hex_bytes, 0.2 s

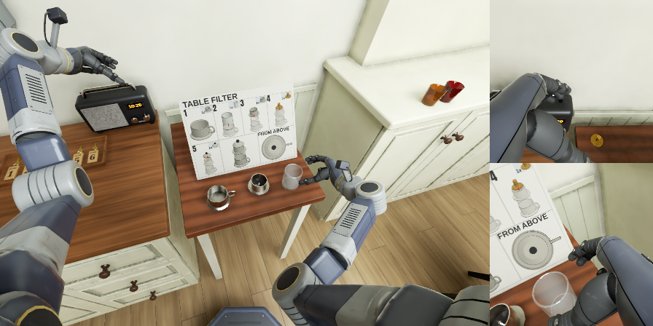R 212 622 460, -71 63 32, 41 0 91, 83, tips 15 -2 124, 24 96 126, 6 96 125, -10 40 66, -21 39 59. L -383 356 631, 60 72 34, 49 0 -87, 96, tips 15 12 123, 21 -106 124, 4 -106 125, -13 -107 122, -28 -104 102. Base. Camera 729, 0 78 62, 100 0 0

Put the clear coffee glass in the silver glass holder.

7E480D91D80080080021A800800800800800800800800800800800800800800800800800800800800800000800800800800800800800800800800800800800800800800800800
